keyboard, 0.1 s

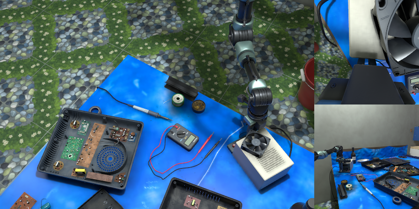R 321 1232 640, 3 100 -6, -88 0 -48, 9. Camera 1916, -3 84 54, 100 4 0

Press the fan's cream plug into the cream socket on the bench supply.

> z11
